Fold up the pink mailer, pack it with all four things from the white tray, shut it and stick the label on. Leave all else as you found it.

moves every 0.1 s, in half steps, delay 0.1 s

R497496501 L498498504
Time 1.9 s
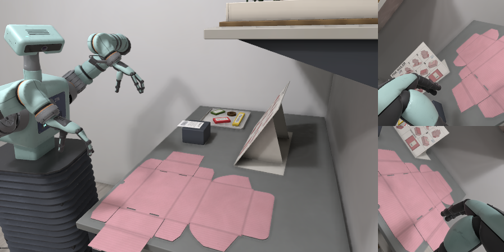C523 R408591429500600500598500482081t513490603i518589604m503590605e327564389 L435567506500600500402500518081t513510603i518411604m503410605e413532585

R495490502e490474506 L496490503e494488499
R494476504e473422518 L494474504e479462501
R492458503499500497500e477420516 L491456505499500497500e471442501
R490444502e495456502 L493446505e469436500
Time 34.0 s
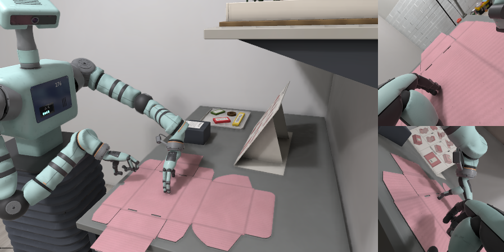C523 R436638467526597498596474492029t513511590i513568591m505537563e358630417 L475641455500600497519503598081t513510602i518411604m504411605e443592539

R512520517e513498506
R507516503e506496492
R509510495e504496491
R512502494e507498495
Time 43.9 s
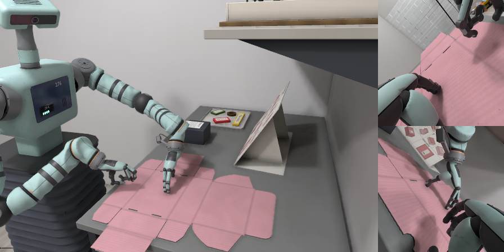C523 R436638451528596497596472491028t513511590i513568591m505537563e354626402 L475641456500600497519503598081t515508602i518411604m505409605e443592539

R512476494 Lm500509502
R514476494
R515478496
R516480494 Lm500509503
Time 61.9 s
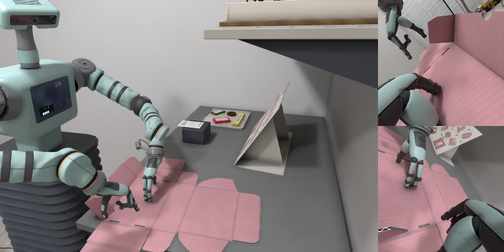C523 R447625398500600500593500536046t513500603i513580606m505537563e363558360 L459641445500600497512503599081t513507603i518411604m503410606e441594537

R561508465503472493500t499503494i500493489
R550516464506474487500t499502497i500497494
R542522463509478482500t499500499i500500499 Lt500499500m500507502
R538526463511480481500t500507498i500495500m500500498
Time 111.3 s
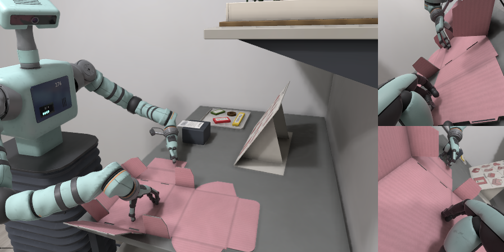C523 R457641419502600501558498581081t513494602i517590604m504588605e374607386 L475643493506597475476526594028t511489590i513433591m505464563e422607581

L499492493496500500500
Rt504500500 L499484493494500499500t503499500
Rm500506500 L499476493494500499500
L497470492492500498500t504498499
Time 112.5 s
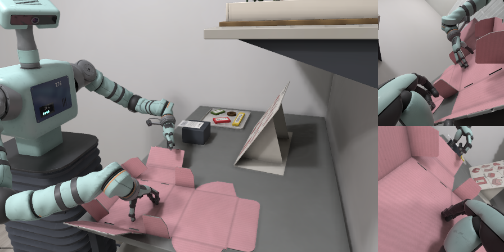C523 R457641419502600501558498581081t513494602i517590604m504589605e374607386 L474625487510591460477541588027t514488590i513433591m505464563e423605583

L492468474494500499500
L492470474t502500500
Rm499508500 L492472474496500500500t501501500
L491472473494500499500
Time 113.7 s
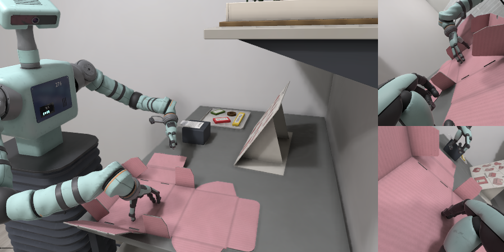C523 R457641419502600501558499582081t514494602i517590604m503596605e375607386 L476629494508594468477533591028t513489590i513433591m505464563e424602586

Rm499497501
Rm499495501
Rm499494502
Rm500493502
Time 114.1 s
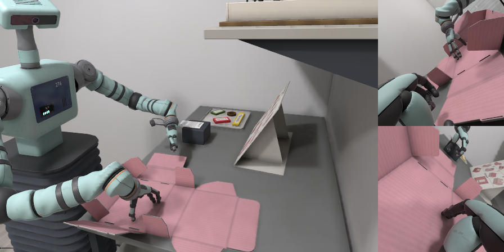C523 R457641419501600501558499582081t514494602i517590604m503596604e375607386 L476631495508595469477532592028t513489590i513433591m505464563e423603586

Rm500492502
Rm500491502
Rm500490502
Rt503501500m500489503
Rm500488503
Rm500487503
Ri501500500m500486503
Rt502501500m500485503
Rm500484503
Rt502501501m500483504
Rm500482504 L499502497497500501500
Rm500481504 L500528500486500498500
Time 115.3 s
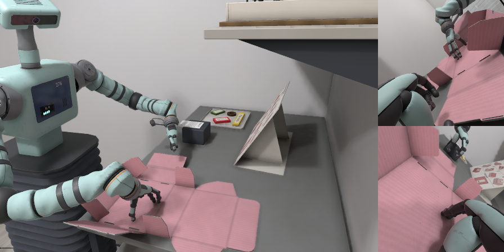C523 R457641419502600501558498582081t514492602i518589604m503595604e375607386 L476631495508595469477532592028t513489590i513433591m505464563e423603586

Rm500481503 L500556500474500494500e445560485
Rm500480503 L496542489474500494500
L490510475478498494500
Rm500479503 L490484475477498493500
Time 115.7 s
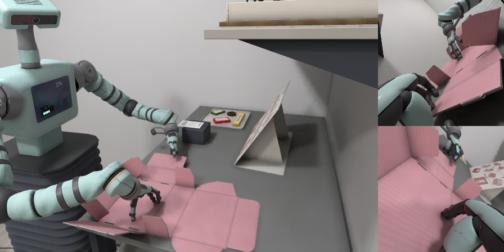C523 R457641420502600501558498582081t514491602i518589604m503593605e375607386 L476639494511588454479547586028t513489590i513433591m505464563e415612583

L494470486472500493500
Rm501478502 L494472495472500493500
Rm501477502 L495478496470500492500
L495478491470500492500
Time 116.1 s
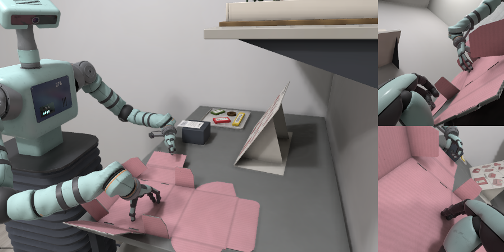C523 R457641420502600501558498582081t514491602i518589604m503593605e375607386 L474634491515577438481564575028t513489590i513433591m505464563e409618580

Rm500477502 L493474483470500492500
Rm500477502 L488472474472500493500
L486472469476500495500
Rt501504500 L485474462484500497500
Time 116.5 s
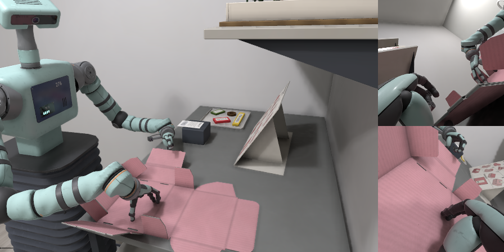C523 R457641420502600501558498582081t515490602i518589604m503591604e374607386 L473628488519560423485580559028t513489590i513433591m505464563e402624573

Rt500504500m500477502 L485476457490500497500
L486468455
Rm501482502 L486454455
Rm501485503 L487448454t501500500
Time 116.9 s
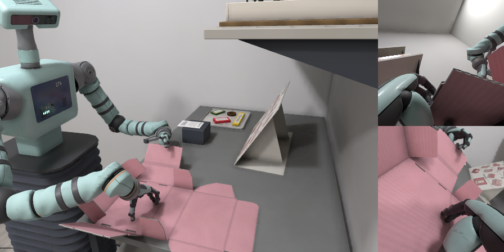C523 R457641419503600502558497582081t515492602i518589604m503584605e374607386 L470622479521553418487585551028t513489590i513433591m505464563e401626567

Rm501489503 L486452451m501500500
Rt499502500m501493503 L483456447
Rm501496503 L481460442
Rm502499504 L480470439t501498499m500501499
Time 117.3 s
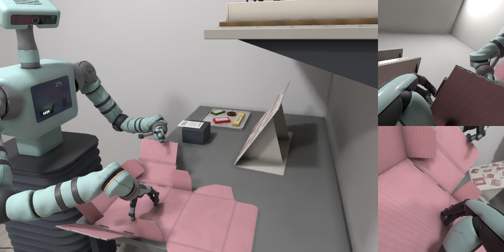C523 R457641419503600502558497581078t515493602i518589604m503578605e374608386 L467612469521553418487585552030t513491591i513433591m505463563e406624566

Rm502501504 L479478437t501497499
Rt499499501m502503503 L480488435
Rt499497502m501505503 L482496440t502496498
Rt499496501m501506502 L497488483502500501500t502495498m500502498
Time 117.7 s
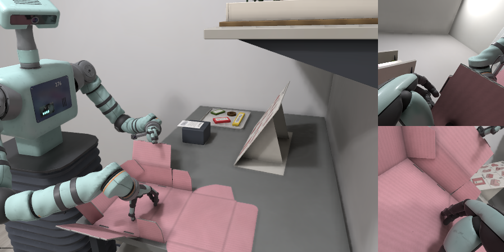C523 R457640419503600502558496581078t514493602i518589604m504580606e374608386 L462607456521553418488585552031t512492592i513433591m505462564e411624559

Rt499497500m501508502 L515476534505500503500
Rt499497499m501509501 L524470560509500504500
Rt499496499m501511501 L528470567513500504500
Rt499495498m501513500 L529476565520500505500t500501500m500499501
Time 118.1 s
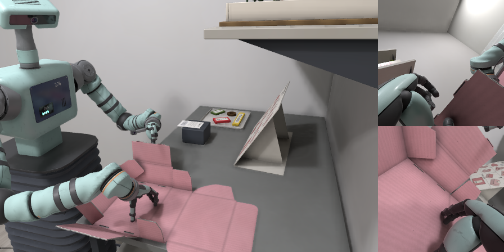C523 R457640419503600502558496581080t514493604i518589604m504581607e374608386 L463603459520557420486582555026t514487590i513433591m505464562e414621563

Rm501514500 L527480560522500506500t499502500
Rt499494498m501515499 L518488537516500503500e518474531
Rt499494498m501513499 Lt499502500
Rm500510498 L502498501
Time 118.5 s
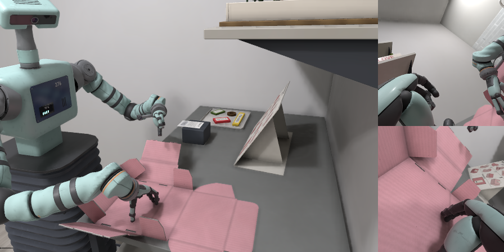C523 R457641419503600502558497581081t513492603i518589604m504589606e374608386 L468599472518568429483573566027t513488590i513433591m505463563e420613574

Lt500501500
Rt500496498m500504499
Rt500497499m500501500
Rt500498499i499500500m499498501
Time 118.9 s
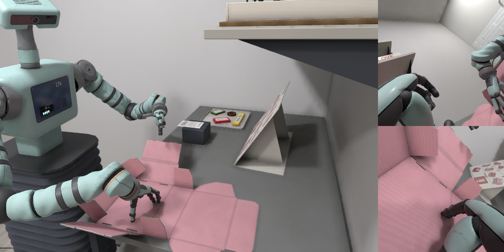C523 R457641419501600501558499581081t512490603i518589604m504597604e374607386 L468599473518568429483573566028t513489590i513433591m505463563e420613574

Rt501500500m499497502
Rm499495502
Rt501502500m499494502
Rt501503501m499492502
Rt501504501m499491502
Rt502506502m499489503
Rt502507502m499488503
Rt502508502m499487503
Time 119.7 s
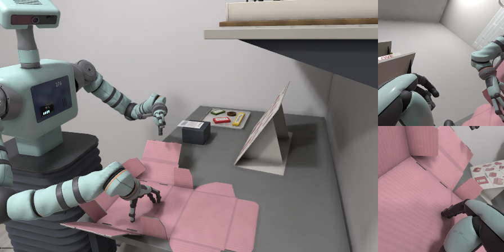C523 R457641419501600500558499582081t513490602i518589604m504597603e375607386 L468599472518568429483573566028t513489590i513433591m505463563e420613574

Rt502509502m499485504
Rt502508502m499484504
Rm499482504
Rt502507502m499481504
Rm499479504
Rt502506501i501500500m499478503
Rm499477503
Rt501506501m499476503
Rt501504500
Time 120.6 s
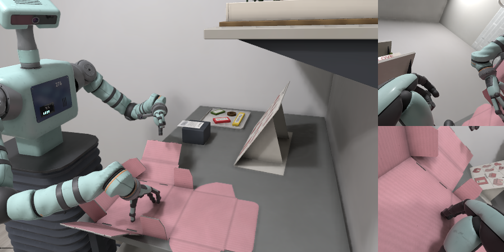C523 R457641419502600501558498582081t513490603i518589604m503593604e375607386 L468599472518568429483573566028t513489590i513433591m505463563e420613574

Rm499478503
Rt501505501m499477503
hold
Ri499500500m500476503
hold
Rm500476503
hold
Rm500475502
hold
Rt501505501 Lt500501503i500498504m500500502
Rm500474502 Lt501506509i500491510m499498516
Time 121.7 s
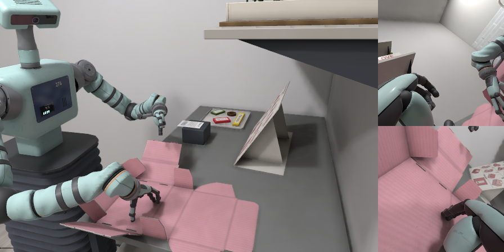C523 R457641420502600502557497582081t513489602i517589604m503592605e374607386 L468599473518568429483573566028t513489590i513432591m505463563e420613574

Rt500505501 Lt501513513i502484513m498480535
Lt500518510i504483508m498461537
Rm501474502 Lt500515504i504491503m499451524
Rm501473502 Lt499508500i503496500m500471508
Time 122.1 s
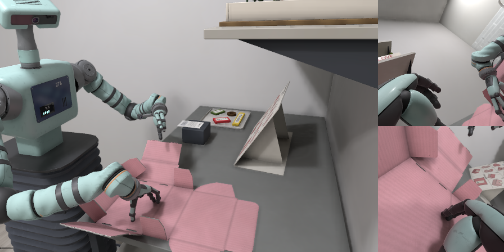C523 R457641420502600502557497582081t513489602i517589604m503591605e374607386 L468599473518568429483573566067t514505604i516413605m503437602e420613574

Lt499504499m500482500
Rm500473501
Rm500472501
hold
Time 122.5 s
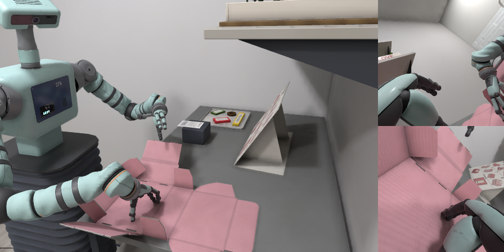C523 R457641420502600502558497582081t513489602i517589604m503591605e374607386 L468599473518568429483573566081t513511603i518411604m503411605e420613574

hold
Rm501477501 L510508483512506497500t500497501i500506501m500503500
Rm501479501 L520518472526514492500t500492501i500511501m500509500
Rm501481502 L525520467530516492500t500489501i500514500m500513500
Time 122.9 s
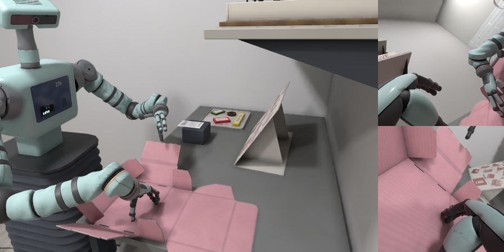C523 R457641420503600502558497582081t513491603i517589604m503583605e374608386 L470601471517572433487569571081t513509604i518415605m503412605e422612573

Rm501484502 L525520467530516492500t500488500i500512500m500512500
Rm501485503 L524520469529516490500t500488500i500512500m500512500
Rm501487503 L522518468529516490500t500488500i500512500m500512500
Rt499503500m500488502 L522518468530516492500t500487500i500505500m500512500
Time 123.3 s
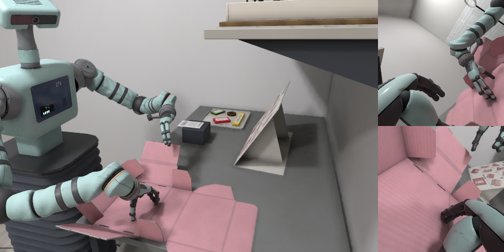C523 R457640419503600502558497581081t514492603i517589604m504583606e374608386 L475606465514585449501552586052t513494604i518432605m503428605e433603566

Rm500489502 L522520468530516492500t500495500i500505500m500505500
Rm500490502 L522522468531516491500t500497500m500504500
Rm500491502 L524520469529516490500t500497500
Rm500492503 L523520471529516490500t500496500i500503500
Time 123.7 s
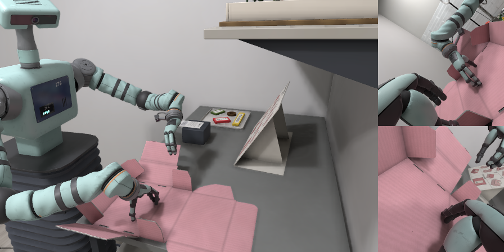C523 R457640419503600502558496581081t513492603i517589604m504584606e374608386 L480611459515594468515530594036t513486605i518438605m503437605e442593556

Rm500493503 L522520468531514491500t501482497i500511498m500506499
Rt499502501m500494503 L522522468530514492500t500498500i500501500m500501500
Rm500495502 L521524470527514491500t499503500i500496500
Rm500496502 L517534479519510493500t499507501
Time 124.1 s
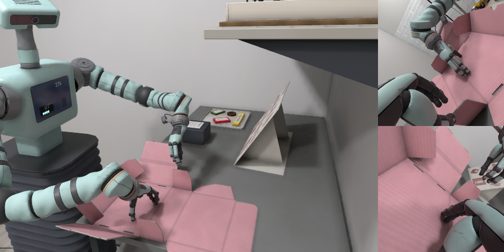C523 R457640419503600502558496581081t513493603i517589604m504584606e374608386 L485617453518598488528507596023t513477604i518443605m503440605e446585541

Rm500497502 L515546487511504496500
Rm500498502 L515554492
Rt498501500m500499502 L513554495
Rt498500499m500500501 L508532497
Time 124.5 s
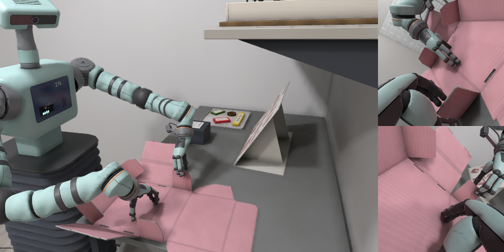C523 R457640419503600502558497581080t513494603i517589604m504585606e374607386 L488627451520598494531500595031t512483604i518438605m503439605e445584531

Rm500501501 L503510499500500500500
Rt499501500m500502501
Rm500503501
Rm500503501
Rm500504501
Rm500505501 L502500501
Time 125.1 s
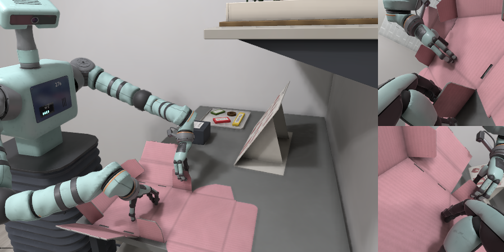C523 R457641419502600501558498581080t513495603i517589604m504586605e374607386 L489630450520598494531500595031t512483605i518438605m503439605e444585530

Rm499505501
Rm499506501
hold
Rm499507501
Rm499508501
Rm499508500
Rm499509500
Lt500497500i500501500m500501500
Lt500494500i500504500m500505500
Rm499510499
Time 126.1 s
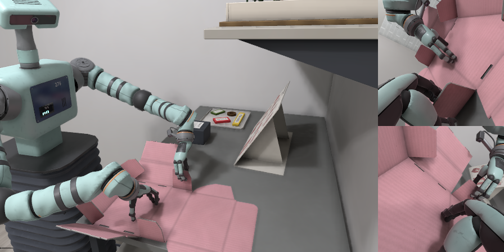C523 R457640419502600501558498581080t513496603i517589604m504587606e374607386 L489630451520598494531500595029t512481605i518439605m503439605e444585530

Lt500495500i500504500m500505500
Lt500496500i500504500m500505500
Rm499510499 Lt500496500i500504500m500505500
Rm499508499 Lt500496500i500504500m500505500
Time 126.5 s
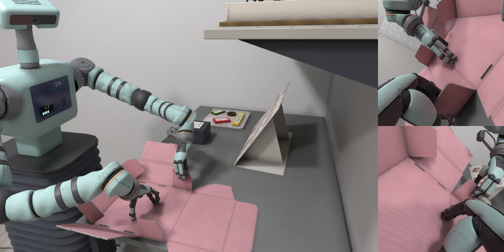C523 R457641419502600501558498581081t513496603i517589604m503591605e374607386 L489630451520598494531500595017t513475605i518444605m503446605e444585530

Rt500499500 Lt500496500i500504500m500505500
Rm499504500 Lt500496500i500504500m500505500
Rm499501500 Lt500495500i500504500m500505500
Rm499500500 Lt500495500i500504500m500505500
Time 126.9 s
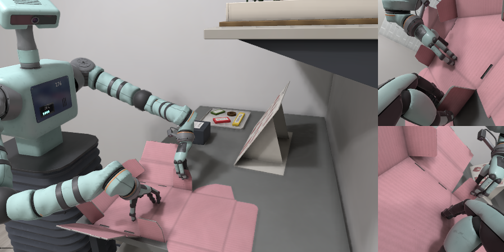C523 R457641419501600500558499581081t513495603i517589604m503596604e375607386 L489630451520598494531500595007t513470605i518449605m503452605e444585530

Rm500498501 Lt500495500i500504500m500505500
Rm500497501 Lt500498500i500504500m500501500
Rm500496502 Lt500500499i500505500
Rm500495502 Lt500500499i500505500
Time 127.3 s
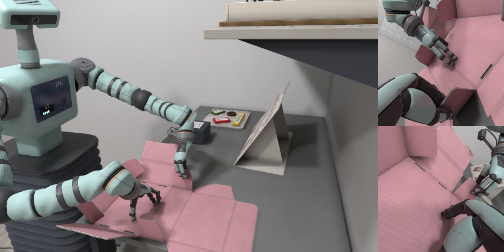C523 R457641419501600500558500581081t513495603i517589604m503595604e375607386 L489630451520598494531500595002t513468605i518453605m503454606e444585530

Rm500494502 Lt500492498i500503499m500504499
Rm500493502 Lt502476490i499511494m501509496
Rm500492502 Lt505463480i498520488m501513493
Rm500492502 Lt506461474i498524485m501515491
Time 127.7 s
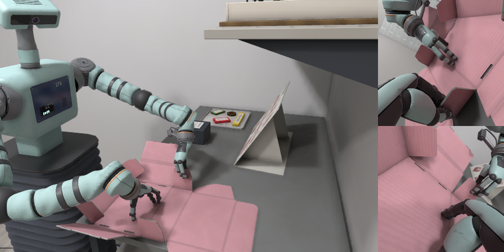C523 R457641419501600500558499581081t513494603i517589604m503595604e375607386 L489630451520598494531500595000t513466604i518455605m504455606e444585530

Rm500491503 L491494500507498490500m500516490
Rm500490503 L479488503515494478500m500516490
Rt500501500i501501500m500489503 L475486506517492470500t506463475
Rm499488503 L475488506512492466500
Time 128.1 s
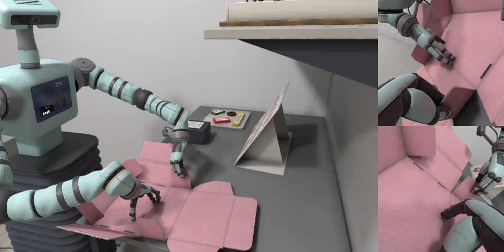C523 R457641419501600500558499582081t513494603i517589604m505594604e375607386 L486629451530595501528491596000t513465604i518455605m504455606e445585533

Rm498487503 L475490506506494465500
Rm497486503 L474494508500494462500
Rm497485503 L473496509498496463500
Rm496485503 L472496508495496464500
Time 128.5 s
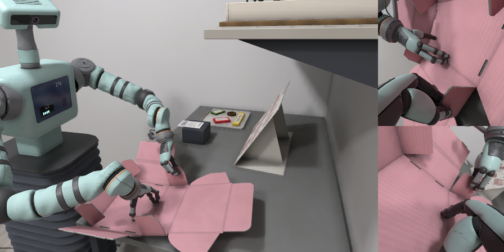C523 R457641419501600501557499582081t512494603i518589604m506593604e375607386 L481627452554584505520482596000t513465604i518455605m504455606e445588540

Rt502501501m496486503 L472500507491496463500
Rm496487503 L472502508491498464500
L466504510492500472500
Rm495490503 L461510512493500481500
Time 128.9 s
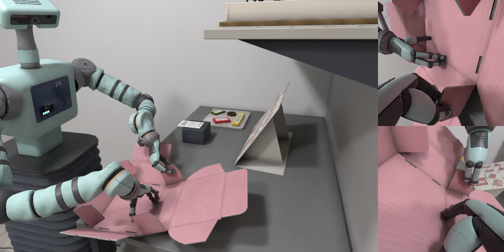C523 R457641420502600502557498582081t512493603i518589604m506588605e374607386 L476626454574567501514484598000t513465604i517455605m504456606e441595547

Rt503502500 L460520514496506500500
Rt504502500 L462530515495514520500
Rt505502500m494492502 L469538514496516531500
L479544512499514535500t508462474m501514492
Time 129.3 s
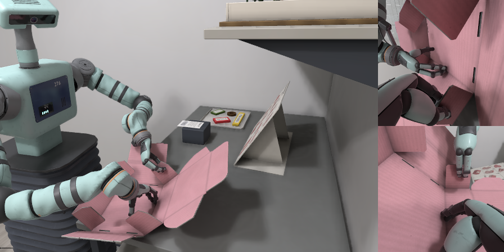C523 R456641420502600502557497582081t512493603i518589604m505587606e374607386 L467627456572569492520490597000t510466604i517456604m503457604e439598553

Rm495494502 L492544507500510527500
R509504495502500501500t504501501m495495502 L510504494500500500500
hold
Rm496498501
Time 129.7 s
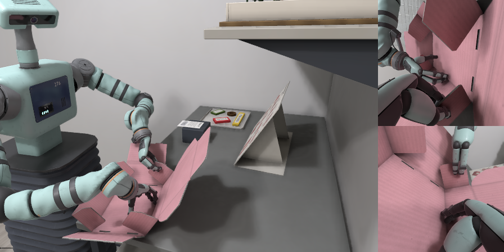C523 R456640420503600503556495583081t513492603i518589604m503584607e374608386 L466626457567573487525494597000t511465604i517455605m503456604e440596557

Rm496500501 L498510499503500504500
Rt504502500m496502500
Rm496503500
Rt502501500m497503499
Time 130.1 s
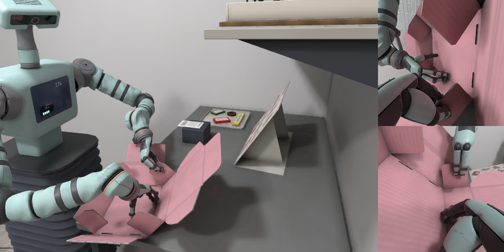C523 R457640420503600503556496583081t515493603i518589604m502584607e374607386 L466626456567573488524494597000t511465604i517455605m503457605e440596556

Rm497504499
R501506498t501501500m498505499
Rm498506499
Rm498507499
Rt500501500m498507499
Rm498508499
hold
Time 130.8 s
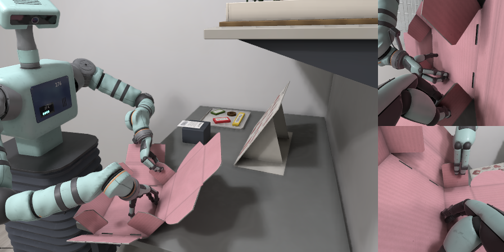C523 R456640419502600502556497583080t515494603i518589604m502586606e374607386 L466626456567573488524494597000t511465604i517455605m503457605e440596556

Rm499509498
Rm499509498
Rm499510498
R503504508497494496500
R504504515494482490500m498510498
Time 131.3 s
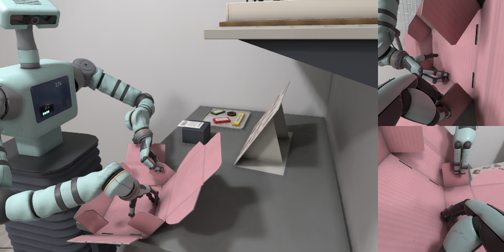C523 R457641419502600502556497583081t514494603i518589604m503588605e374607386 L466626456567573488524494597000t511465604i517455605m503457605e440596556

R505504522491474487500
R505502527492472485500m499506499
R507502528492472485500m500502500
R506500525492470485500t499503501i499501500m501496501
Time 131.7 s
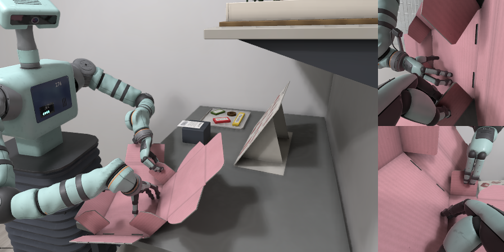C523 R458641424512599496539499592081t516492602i518588605m502597604e376608387 L467626456567573488524494597000t511465604i517455605m503457605e440596556

R502504519496478489500m501493501
R501510512498490495500t498499501i501504499m501494501
R500516504t498497501i502506498
R501522503i502506498
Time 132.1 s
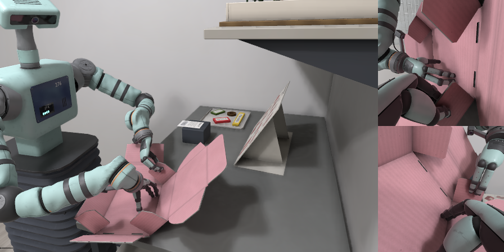C523 R459641426520598495527500596081t514492603i516586605m503591605e377608389 L466626456567573488524494597000t511464603i517455605m503456605e440596556

R505524504500504500500t499498499i503506498 L505512503502498501500
R511524510499508502500i503507498 L516514503504494495500
R515522514498512504500i503507497m501500500 L523514502507492495500
R519522516496514503500t502501500 L527514504508492493500
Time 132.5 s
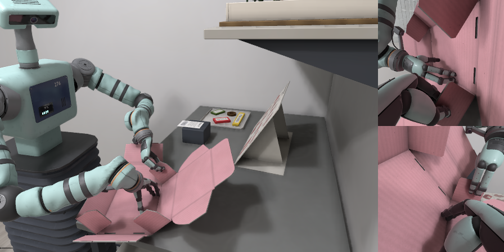C523 R459641428520598495531498595081t510489602i518588605m503590605e377609390 L468626457570571491521492597000t512464603i517454605m503456605e440596555

R521522517497514501500t503503501i501506498 L529516505506492492500
R519522516496514503500t505503501m499498501 L529514505506492492500
R520522514496516503500t507504502i498506498 L529514505506492492500t507464476m501515490
R520522514496516503500t509504502m499496502 L528514507506492492500
